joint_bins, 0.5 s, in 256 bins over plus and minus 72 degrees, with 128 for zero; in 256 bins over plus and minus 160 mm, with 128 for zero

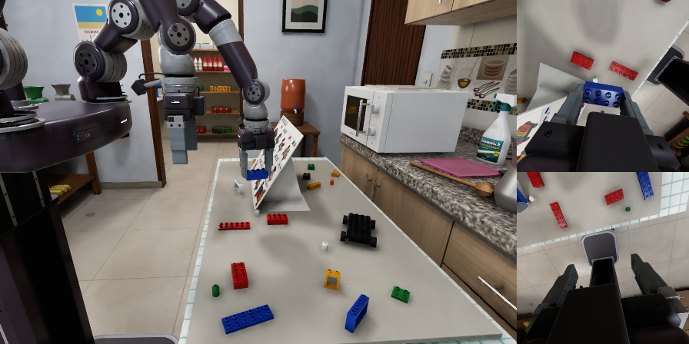R joints -22 15 16 124 0 25 22, 341 -78 1099, 0 0 -100, 0 -100 0, 94. L joints -12 48 17 85 -1 31 -61, 498 97 988, 0 1 -100, -96 -28 -1, 63. Torso joints 859. Base. Camera 480 -656 1262, 3 94 -34, 100 -3 1

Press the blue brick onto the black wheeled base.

128 128 128 128 128 128 128 255 122 131 122 118 128 141 108 145 128 128 128 128
